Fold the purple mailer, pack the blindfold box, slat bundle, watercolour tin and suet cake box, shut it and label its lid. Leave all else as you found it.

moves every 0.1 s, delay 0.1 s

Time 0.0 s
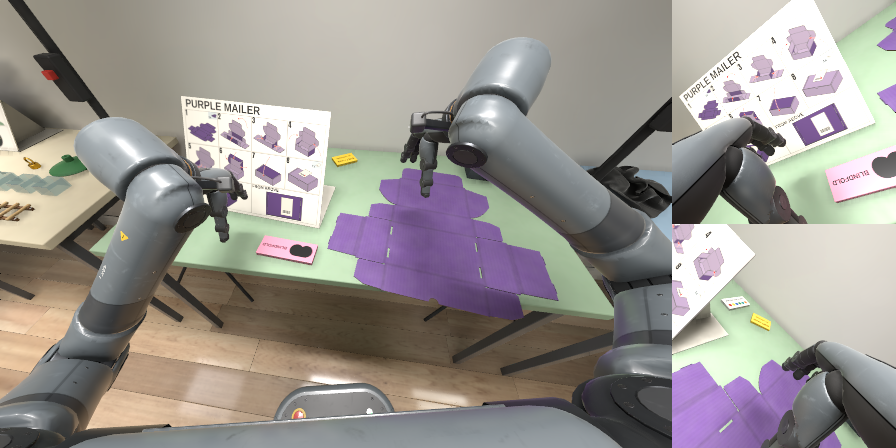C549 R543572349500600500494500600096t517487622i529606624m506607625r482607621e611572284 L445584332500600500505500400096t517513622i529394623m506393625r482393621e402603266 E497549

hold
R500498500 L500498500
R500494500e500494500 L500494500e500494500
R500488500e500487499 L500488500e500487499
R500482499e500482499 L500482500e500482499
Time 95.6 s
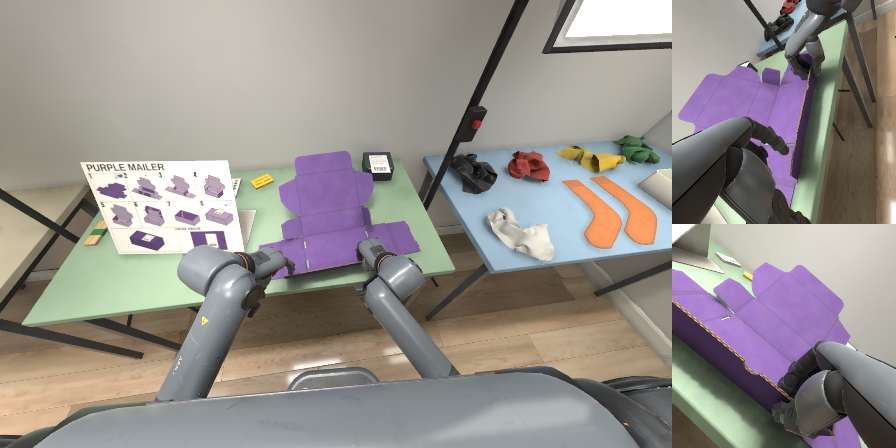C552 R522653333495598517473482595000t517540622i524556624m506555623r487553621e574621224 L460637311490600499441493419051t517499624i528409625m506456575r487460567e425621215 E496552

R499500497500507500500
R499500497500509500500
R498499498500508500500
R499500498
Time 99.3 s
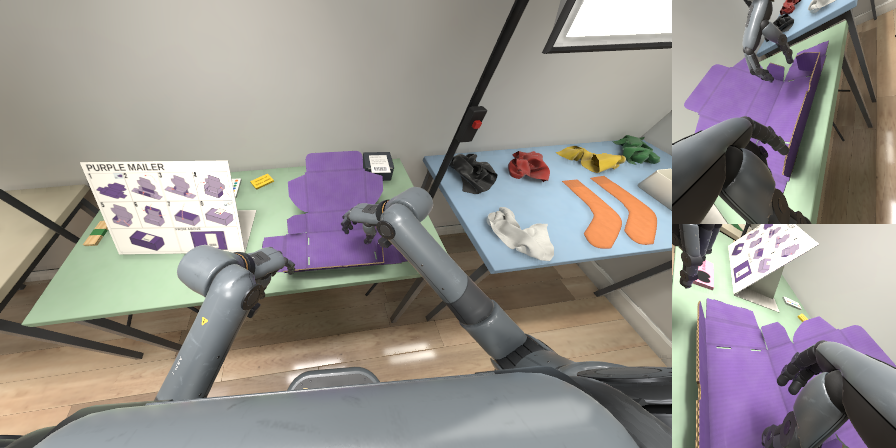C552 R516638349496600504419494559050t516513624i527580625m506580625r484580621e585616262 L461637311490600499441493419051t517499624i528409625m506456575r487460567e425621215 E496552

R499512512498480496500t501498500i500502500m500502500r500502500e498490526
R500513511498479496500t500493500i501506500m500506500r499507500
R500513511498480496500t500497500i500502500m500502500r500502500
R501514510499481496500t500492500i501507500m500507500r499507500
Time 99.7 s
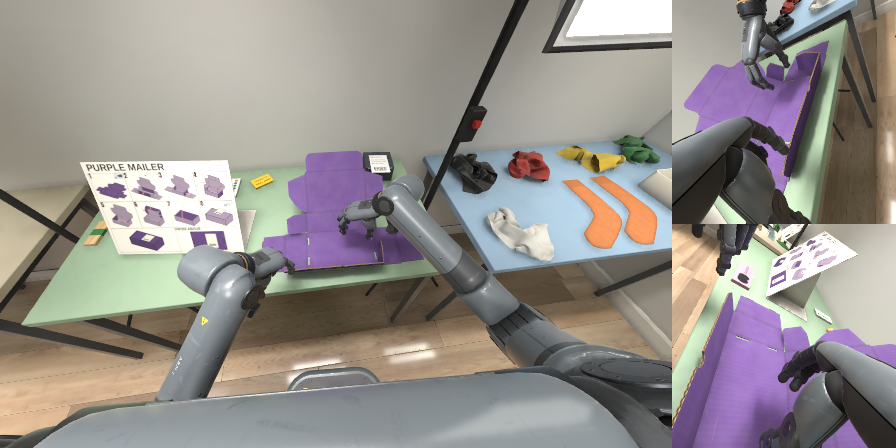C552 R516644354503600501404502527062t517507624i527586625m506586625r484587621e584609277 L461637311490600499441493419051t517499624i528409625m506456575r487460567e425621215 E496552

R500517508499483497500t500497500i500503500m500503500r500503500
R500524506499490498500t500492500i501508500m500508500r499507500
R500529503t500496500i500504500m500504500r500503500
R500527501t500492500i501508500m500508500r499508500
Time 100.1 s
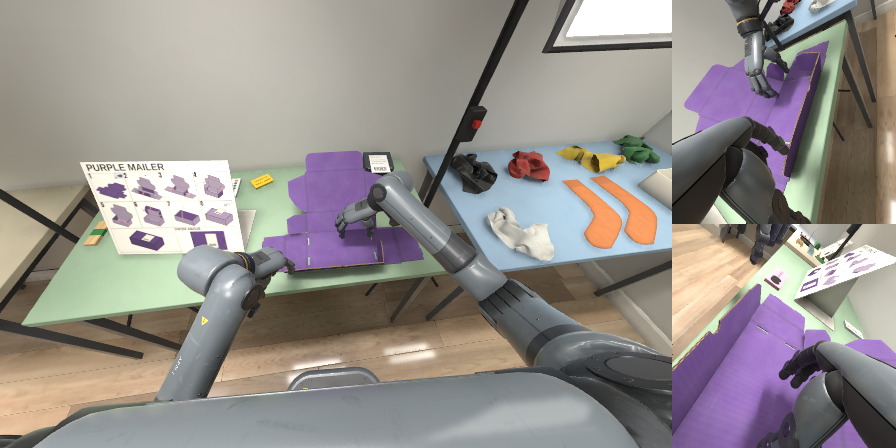C552 R516651357506600500400506508073t517502624i528591625m506591625r483592621e582607282 L461637311490600499441493419051t517499624i528409625m506456575r487460567e425621215 E496552

R500521500t500492499i501507500m500508500r499508500
R500511500
hold
hold
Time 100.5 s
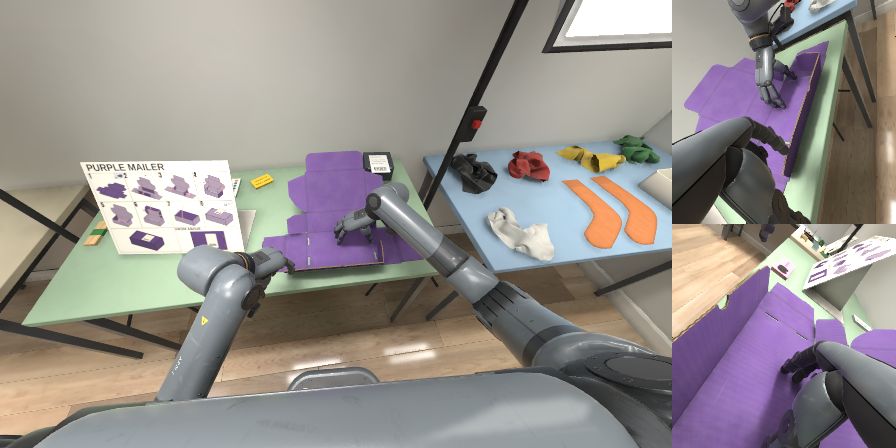C552 R516660358506600500400506508092t517492623i529601625m506600625r483601621e580608282 L460637311490600499441493419051t517499624i528409625m506456575r487460567e425621215 E496552

R500502500m500503500
R500507500
R500511500
R501514500m500504500
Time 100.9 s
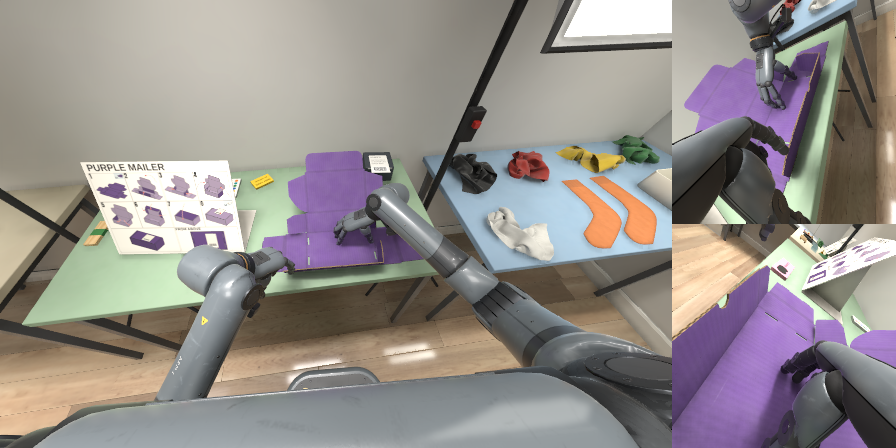C552 R516661359505600501400505508092t516491623i529601625m506599624r483602621e579609282 L460637311490600499441493419051t517499624i528409625m506456575r487460567e425621216 E496552

R501515500m500505501
R501516500m500506501 L499501502
R501516500i500501499
R501517500m500508502
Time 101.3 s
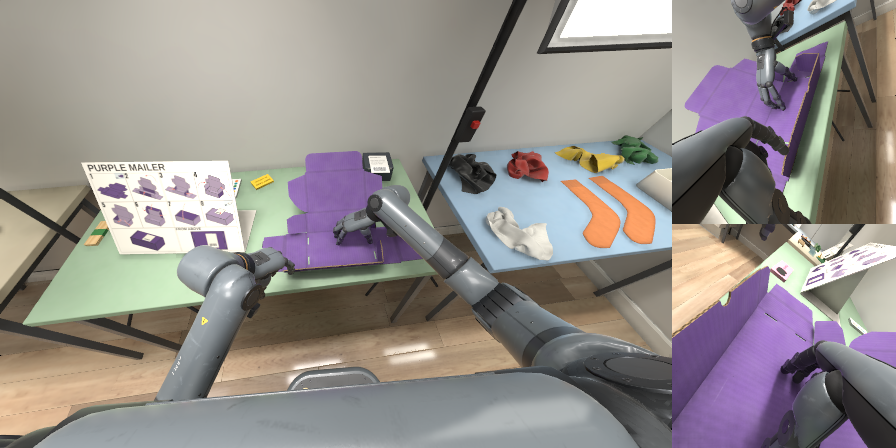C552 R515661359502600502400502507092t516491623i529601625m506599623r483602621e579609282 L460637311490600499441493419051t517499624i528409625m506456575r487460567e425621216 E496552

R501518500
Ri500501500m500509503
Rm500510502
Rm500511502
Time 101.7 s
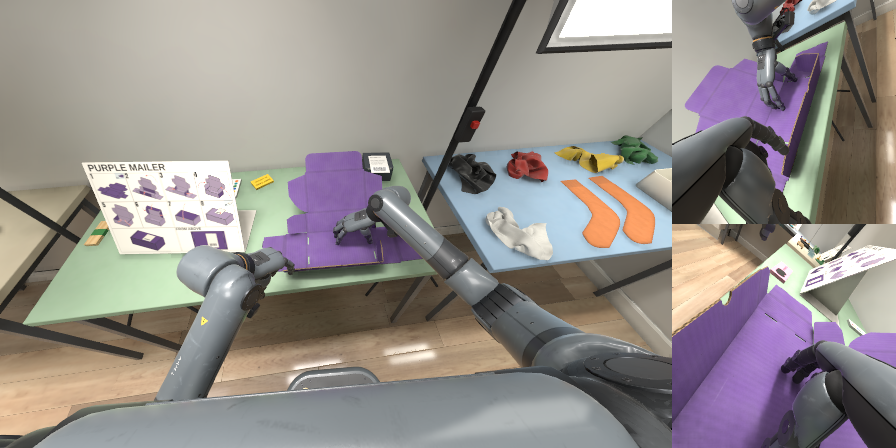C552 R515661360501600503400501507092t516491623i529602624m506598623r483602621e579609282 L460637312490600499441494419051t517499624i528409625m506456575r487460567e424621217 E496552

Rm500512502
Rm500513502 L500504503i500499500
R501519500 L501519500502500497500
Rm500514502 L502535498504501495500t500501500
L499542499504501494500
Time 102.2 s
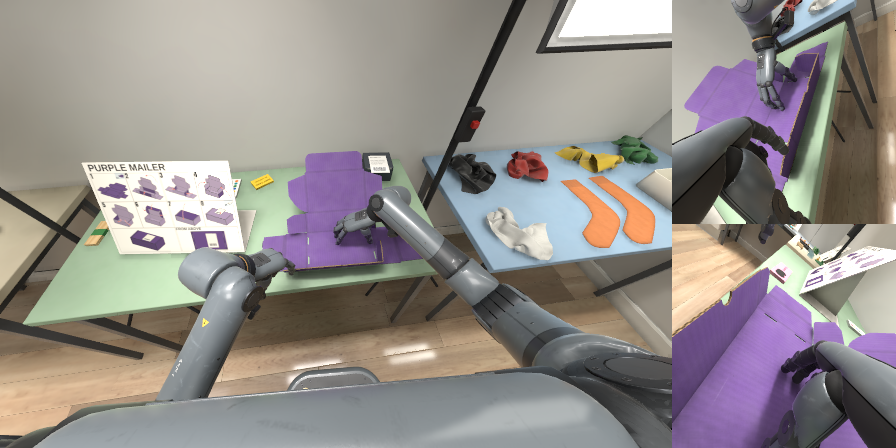C552 R515661359501600503400501507093t516491623i529602625m506599624r483602621e579609282 L461640311492600500441496419051t517500624i528408625m506456575r487460567e424620214 E496552

Ri500499500m500514501 L496541504504500494500i500499500
Rm500515501 L492535509503500496500
L490528513502501497500t500501500
Rm500516500 L488516520501502498500e495503512
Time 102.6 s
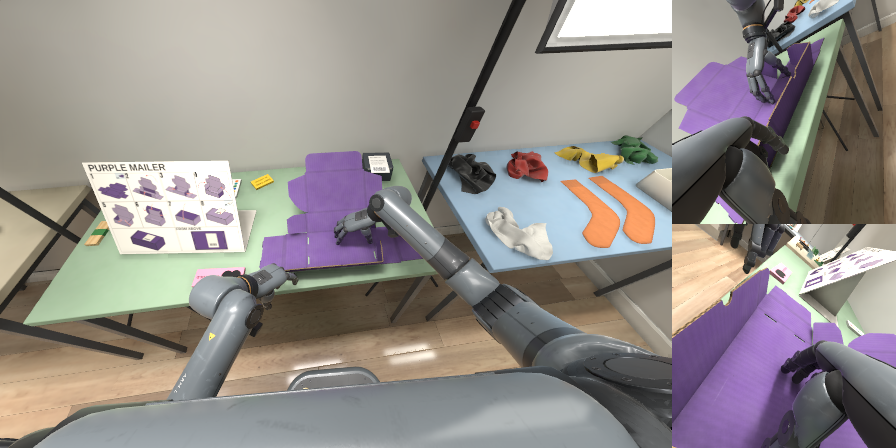C552 R515661360500600503400500507092t516491623i529601625m506599625r483602621e579609282 L459657312500600507440505420052t517500624i528407625m506456575r487460567e423617206 E496552

L487506525500503499500t500502500i500498500
L489500529498506499500
Rm500517499 L492497530497508499500t500502500i500497500
Rm500517499 L497495530498510499500
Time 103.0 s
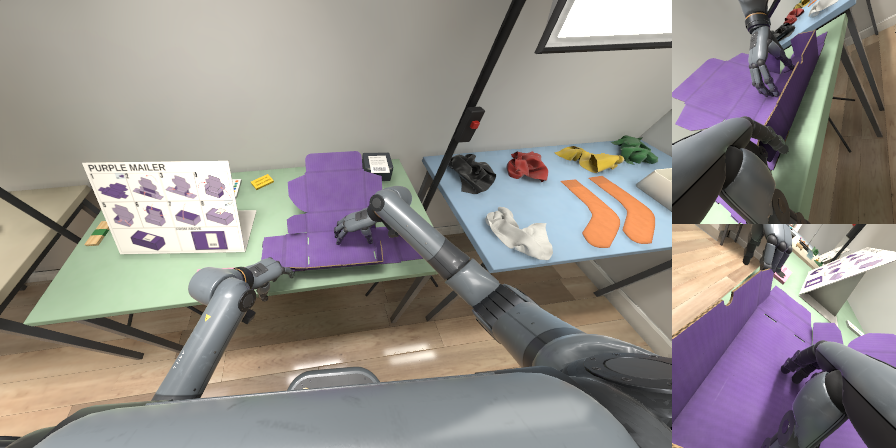C552 R516661360500600503400500507092t516491623i529601625m506599625r483602621e579609282 L455659320502600507436506423055t516502624i528406625m506456575r487460567e420619215 E496552

L502494530497510499500t500502500i500497500
Rm500515499 L507493529496512500500
L512493527496513500500t500503500i500495499
L517496524495514500500i501495499
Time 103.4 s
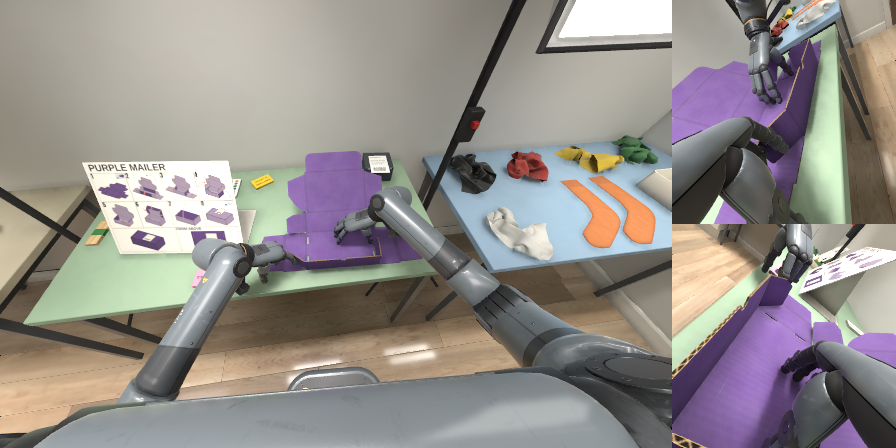C552 R516661360500600503400500507094t516491623i529601625m506603624r483602621e579609282 L457655333503600502423503437058t516505624i528404626m506456575r487460567e413619237 E496552

R499519499m500514500 L520498520495514500500t501503500i501493499
L523500513495511500500i501493499
L525502505495508500500t501502499i501493498
L524505498495506501500
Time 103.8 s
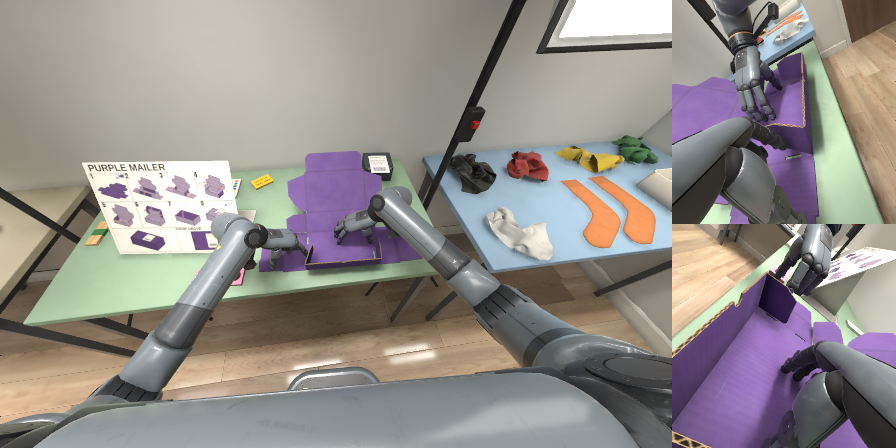C552 R516661360500600503400500507094t516491623i529601625m506603624r483602621e580609282 L465654338502600495413500450064t517508623i529399625m506456575r487460567e414618248 E496552

Rm500513500 L522508492496505500500
L518510487497503500500
L513510485i500497499
L507507491
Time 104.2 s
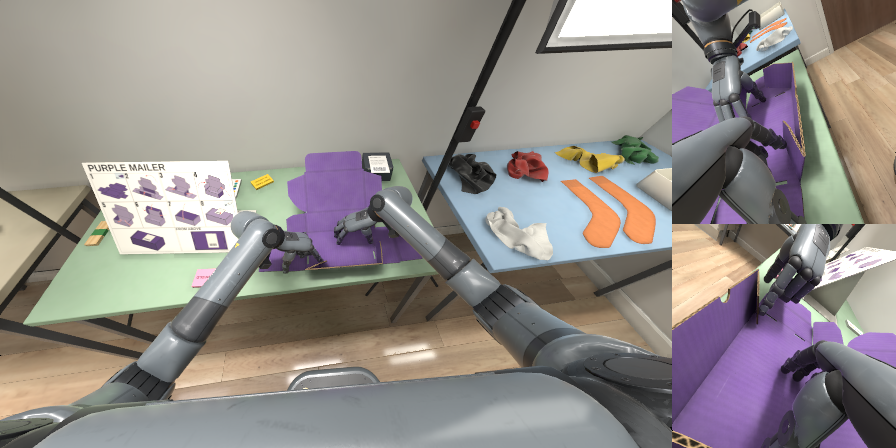C552 R516661360500600503400500507094t516491623i529601625m506603624r483602621e579609282 L476656333501599489410496457066t517509623i529397625m506456575r487460567e417619250 E496552

Rm500512500
Li500499499
L500503503
L499502504t500498501i500501500
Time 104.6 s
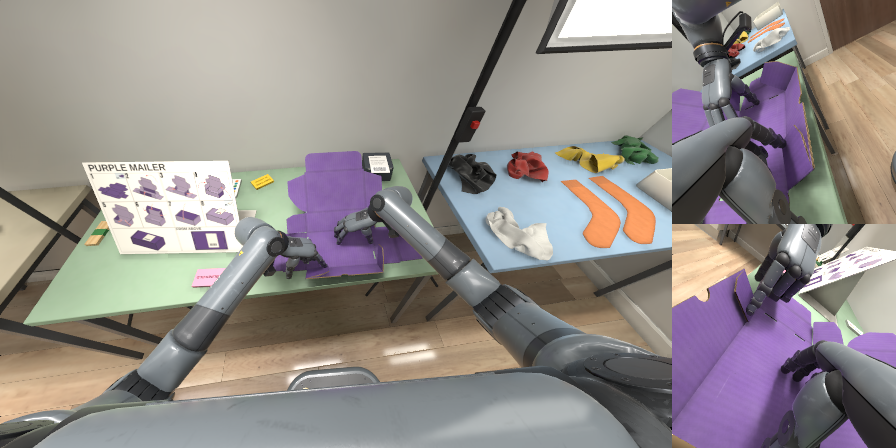C552 R516661360500600503400500507094t516491623i529601625m506603624r483602621e580609282 L477657331501599490410497457066t517509623i529397624m506456575r487460567e417619249 E496552

Rm500512500 L493500510500500500500t500496501i500501500m500500499
L486497517500499500500t500488502i500505501m500500498r500500499e500499507
Rm500511500 L482495519501498500500t500477502i499516503m500500497r500500497
L480496517502497500500t500474501i499519502m500500497
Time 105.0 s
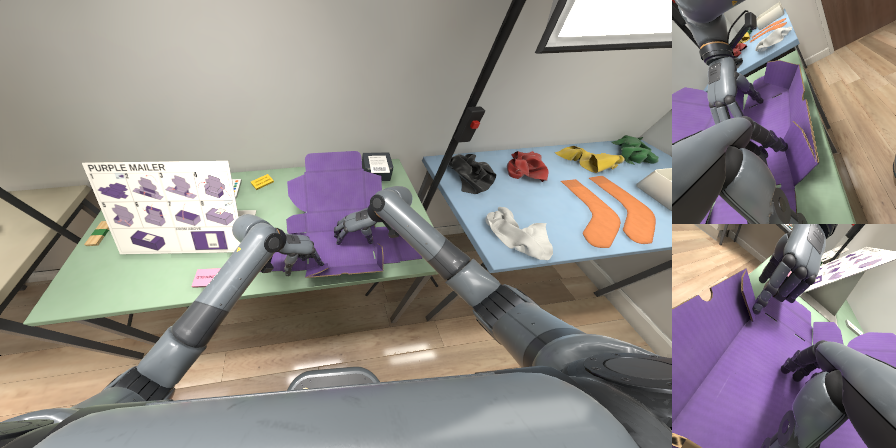C552 R516661360500600503400500507094t516491623i529601625m506603624r483602621e580609282 L474655335501600490410497456055t517502624i528405627m506456574r487460567e417618251 E496552

L477498512503496499500t501470498i498526500m500500497r500500497
L476499507503495499500t501475496i498522497m500500497r500500497
L476501501504492499500t501483496i499514496m500500497r500500497
L478503500504490499500t499525499i503467497m500500504r500500504
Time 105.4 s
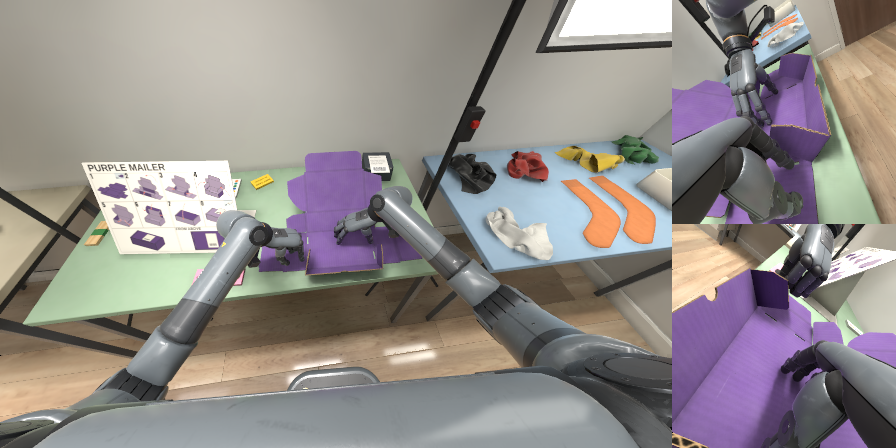C552 R516661360500600503400500507094t516491623i529601625m506603624r483602621e580609282 L465653338503600496413500450005t518468623i525437627m506456570r487460562e414618246 E496552

Rm500510500 L481503505504495498500i503467499
L484502514503501497500t499526498i502477498
Rm500510501 L485501523504505496500t500508496i500501494
L486500529505508495500t500499499i500503499
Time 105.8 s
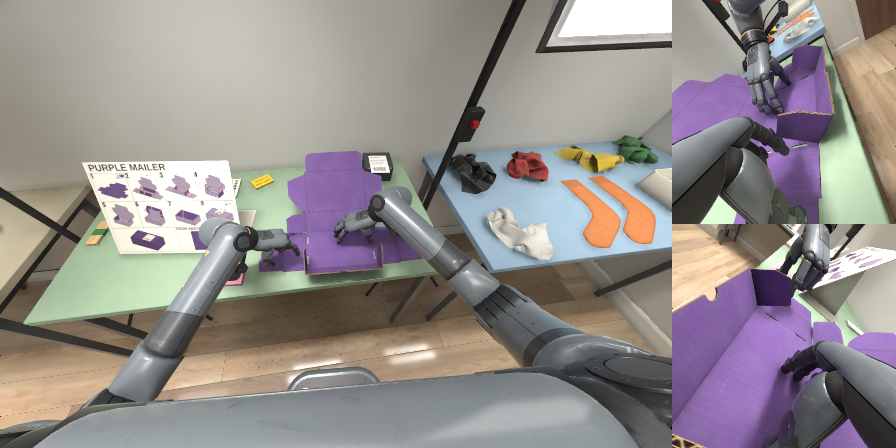C552 R516661360500600503400500508094t516491623i529601625m506603624r483602621e579609282 L458653340506600501417506445044t517493622i528408626m506456574r487460567e412617244 E496552

L489500529508508495500t501484493i499513501m500500498r500500498
Rm500510501 L493499527512506495500t500497493i500504494m500500501r500500499
L498500522516504494500m500500501r500501500
L502499521520503493500t499505495i500499490r500500501
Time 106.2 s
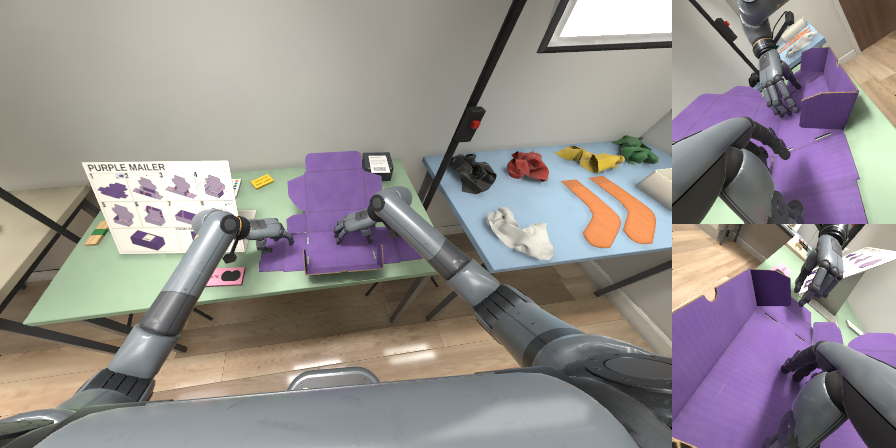C552 R516661360500600503400500507094t516491623i529601625m506602624r483602621e580609282 L454652351514598513412518456030t518484616i527419624m506456574r487460566e411616250 E496552

L504500520522502493500t500499494i500501493e511507490
L504500520522502493500t500496494i500503493e513507492
L504500520522502494500t500495496i500504494e512506495
L504500520521502494500t500495499i500504497e512506499
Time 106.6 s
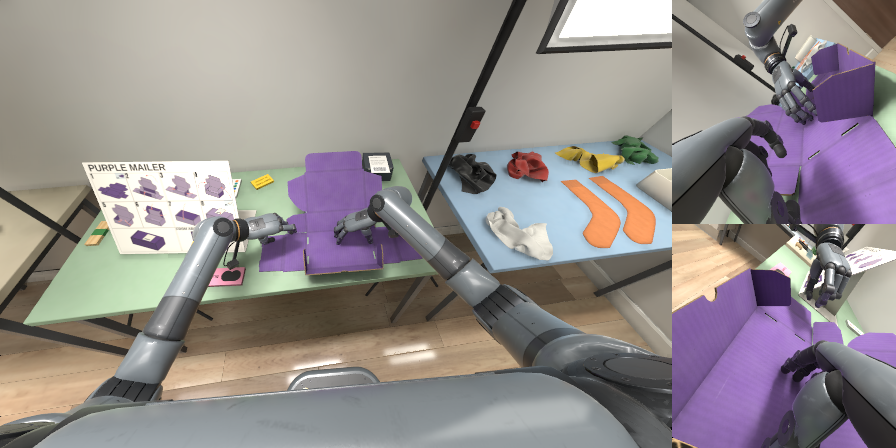C552 R516661360500600503400500508094t516491623i529601625m506602624r483602621e579609282 L456650361525585546414541471031t517486608i527421611m506456575r487460567e416619247 E496552

L504501519519502494500t500496500i500505499
L503501517517502495500t501495499i500504499m500500499r500500499
L501502511510501497500t501490498i499509497m500500497r500500497
Lt500499500i500502500m500500499r500501500
